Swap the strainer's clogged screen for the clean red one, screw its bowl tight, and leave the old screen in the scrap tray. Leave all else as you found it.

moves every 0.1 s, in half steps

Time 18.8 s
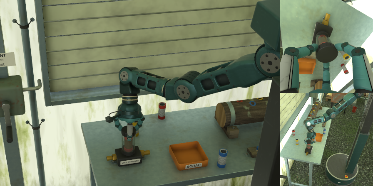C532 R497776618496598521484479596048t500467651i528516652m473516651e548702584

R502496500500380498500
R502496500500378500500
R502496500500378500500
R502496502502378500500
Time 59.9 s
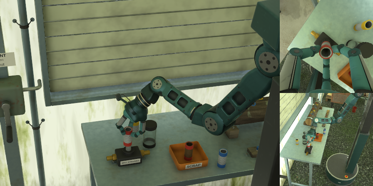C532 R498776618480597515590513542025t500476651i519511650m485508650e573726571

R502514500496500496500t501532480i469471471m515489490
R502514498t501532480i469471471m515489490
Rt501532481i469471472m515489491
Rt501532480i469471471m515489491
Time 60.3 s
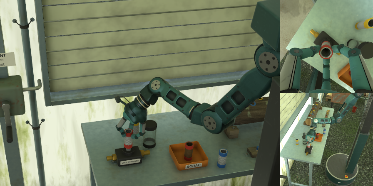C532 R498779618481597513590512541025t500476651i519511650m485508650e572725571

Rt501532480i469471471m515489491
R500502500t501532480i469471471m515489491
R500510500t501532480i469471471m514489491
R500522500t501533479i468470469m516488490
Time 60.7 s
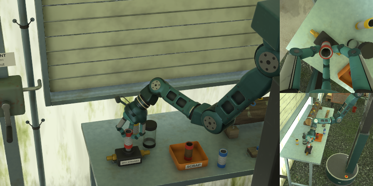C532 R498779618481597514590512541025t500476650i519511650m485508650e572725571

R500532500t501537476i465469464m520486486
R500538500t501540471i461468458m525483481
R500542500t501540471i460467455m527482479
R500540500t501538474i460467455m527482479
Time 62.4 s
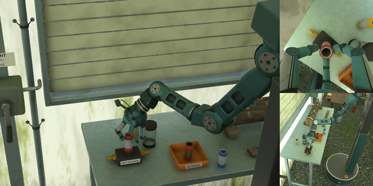C532 R498781618481597514590511541043t500466651i526515651m478513650e572725571

R514448518500508500500t500480502i520511502m475514504
R529450543498520502500
R547468566498528502500
R558492577498534504500t500498500
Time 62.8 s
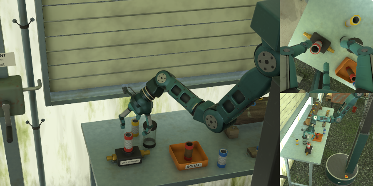C532 R505773627482597515595513528083t500450653i543525652m457525653e575726573

R564506579498536504500
R562510579498536504500
R551508568500532502500
R539508552500524500500
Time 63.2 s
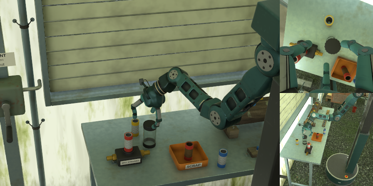C532 R517775642484597518599516504083t500450653i544525652m457525653e579725577

R523504529500514500500
hold
hold
R500500500
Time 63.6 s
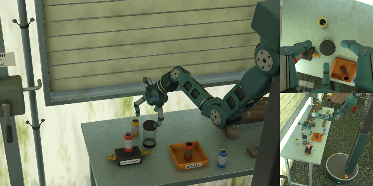C532 R519775644484597518599516500084t500450653i544525652m457525653e580725578

Rt500501500i499499500m501499500
R498506502496502496500t500505500i496498500m504497500
R498514504489506491500
R497522506480510484500t500505500i496498500m504497500
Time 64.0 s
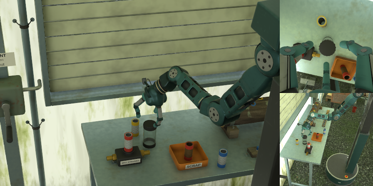C532 R519777645489598514599511497076t500454653i541523652m460523653e579724580

R497528506474512479500t500505500i496498500m504497500
R498538504478510483500t500505500i496498500m504497500
R498548502487506491500t500505500i496498500m505497500
R500540500494504495500t500505500i496497500m505497500
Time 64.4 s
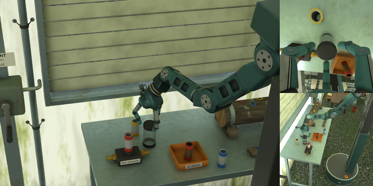C532 R519786645500600500600500490065t500460653i537521653m465520653e572716588

Rt500505500i496497500m505497500
R500502500t500506500i496497500m505497500
Rt500506500i496497500m505497500
Rt500506500i496497500m505497500
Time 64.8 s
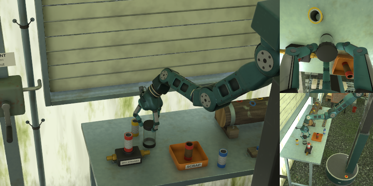C532 R519787645500600500599500489053t500466653i532518653m470517653e572715589

Rt500506500i496497500m501500500
Rt500503499i497499499m503498499
Rt500520492i476486489m525485488
Rt500534481i459476473m543475471
Rt500542474i451472461m550471459
hold
Rm548472460
R500498500
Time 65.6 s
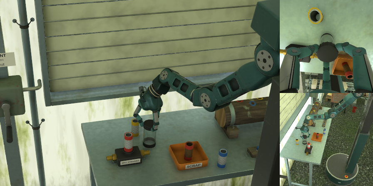C532 R519787645500600500599500490047t500470651i529517651m472516652e572716589

R500482500
R500458500
R500426500
R502400498
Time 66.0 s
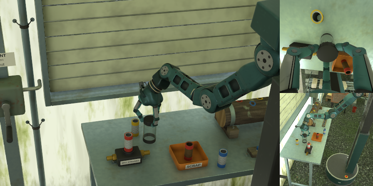C532 R519779645500600501599500490047t500470651i529517651m472516652e572717588

R498384496500498500500
R495382491500496500500
R479398474500486500500
R459420451498474498500
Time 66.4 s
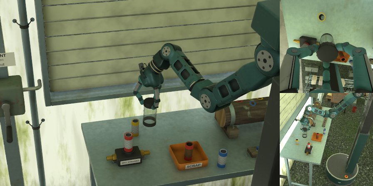C532 R517756643499600501600501494047t500470651i529517651m472516652e571716588

R443450433498466498500
R436476427500462500500
R436496423500460500500
R436500425498460500500
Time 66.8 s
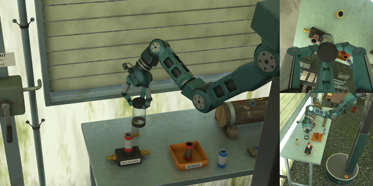C532 R507750631500600501599500516047t500470651i529517651m472516652e564714585

R448506438498466500500
R463516456500476500500
R481516476500488500500
hold
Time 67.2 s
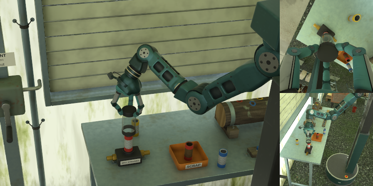C532 R497752619500600501593499537047t500470651i529517651m472516652e559713582

hold
hold
hold
R500508500500490500500
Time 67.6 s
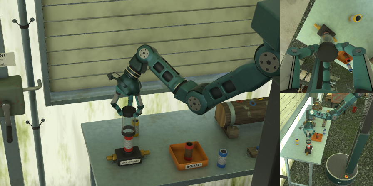C532 R497752619500600501593500537047t500470651i529517651m472516652e559713582

R500516500500482500500
R500526498500472500500
R500530498500468500500
R502534498500464500500t500540476i451473462m549473460
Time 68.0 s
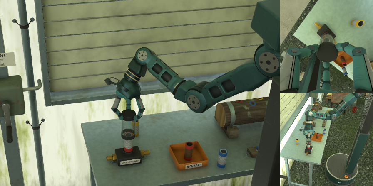C532 R496757618500600501585499552047t500470651i529517651m472516652e559712583

R502534500498464500500i451473462m549473460
R502534500500464500500i451473462m549473460
R502532500500464500500i451473462m549474460
R502534500500464500500i451474462m549474460
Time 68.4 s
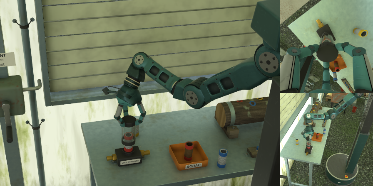C532 R497763618500600501571499570047t500470651i529517651m472516652e557709585

R500534500500464500500i451474462m549474460
R502534498500472500500i451474462m549474460
R500534498500480500500i451474462m549474460
R500530500i451474462m549474460
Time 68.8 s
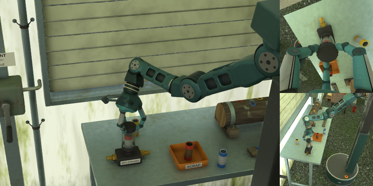C532 R497771618500600500554500584047t500470651i529517651m472516652e554704588

R500524500i451474462m549474460
R502514500i451474462m549474460
Ri451474462m549474460
R500506502500500500500i451474462m549474460
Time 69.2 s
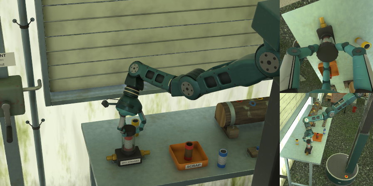C532 R497774618500600501552500586047t500470651i529517651m472516652e553703589

Ri451474462m549474460
Ri451474462m549474460
R500504502500504500500i451474462m549474460
R500504504500520500500i451474462m549474460
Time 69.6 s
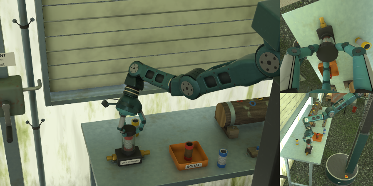C532 R497774618500600500552500585047t500470651i529517651m472516652e553703589

R498504504500544500500i451474462m549474460
R497504506500572500500i451474462m549474460
R500504504500594500500i451474462m549474460
R500504504500606500500i451474462m549474460
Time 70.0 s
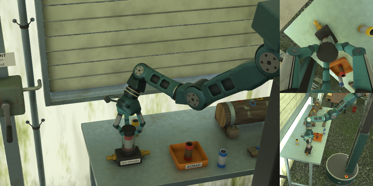C532 R497774618500600500583500555047t500470651i529517651m472516652e559712583

R500504504500608500500i451474462m549474460
R502506502500608500500i451474462m549474460
R502504502502606502500i451474462m549474460
R502504502502592502500i451474462m549474460
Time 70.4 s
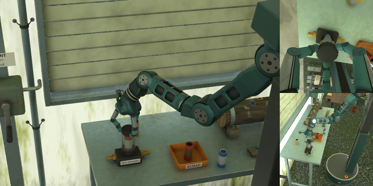C532 R497774619500600500599500484047t500470651i529517651m472516652e564721574

R502504500500572500500i451474462m549474460
R502504500500542500500i451474462m549474460
R502504500500518500500i451474462m549474460
Ri451474462m549474460
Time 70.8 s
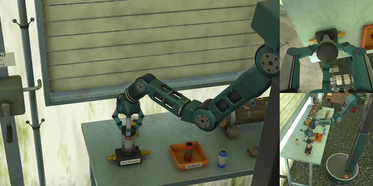C532 R497774619500600500588500453047t500470651i529517651m472516652e565722571

Ri451475462m549474460
Rt500531484i459479475m541479473
R502500500t500511496i484492495m516492494
R502496500t500499500i500500501m500500501
Rt500499500i501500500m499500500
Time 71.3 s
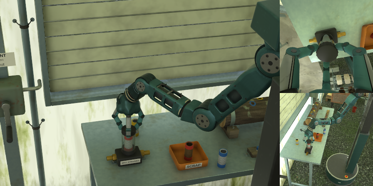C532 R497774619500600500588500453051t500468652i531518652m471517653e565722571

Rt500499500i501501500m499501500
R502500500500496500500t500499499i501501499m499501499
R502500500500490500500t500494500i504502500m496502500
R500500500498472498500t500492500i505503500m494503500
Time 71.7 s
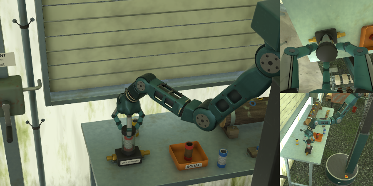C532 R497774619500600500589500455055t500465652i532519652m469518652e565722571

R498502500499448494500i504502500
R498502500497418488500i501501500m497501500
R498504500500394484500
R496502500502382482500
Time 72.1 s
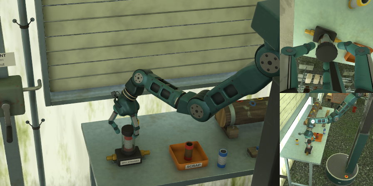C532 R497775619509600502598490516065t500459652i536520652m464521652e560717577

R496502498506380483500
R498500496507380487500
R500502496509380491500
R502500498507378495500
